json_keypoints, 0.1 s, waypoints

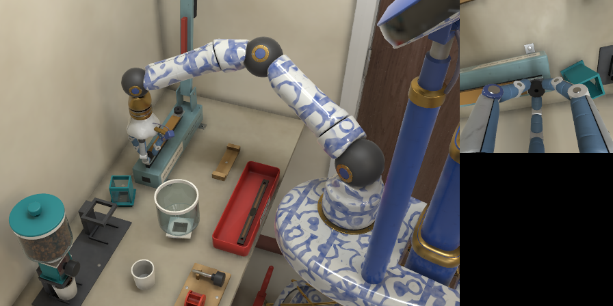R 630 88 888, -1 0 -100, 52 86 0, 21, tips 0 -19 146, 17 9 146, -16 10 146. Base. Camera -165 931 2022, 37 -60 -71, -85 -52 -1
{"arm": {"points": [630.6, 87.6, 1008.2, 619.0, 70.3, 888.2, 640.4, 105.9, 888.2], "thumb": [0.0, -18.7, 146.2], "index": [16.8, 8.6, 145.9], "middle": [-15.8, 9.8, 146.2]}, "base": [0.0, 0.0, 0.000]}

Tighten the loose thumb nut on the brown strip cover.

{"arm": {"points": [630.3, 87.3, 1008.8, 616.5, 86.0, 888.8, 643.8, 89.8, 888.8], "thumb": [0.0, -5.7, 140.2], "index": [-0.3, 1.6, 136.9], "middle": [0.1, -2.1, 136.2]}, "base": [0.5, -0.4, 0.000]}
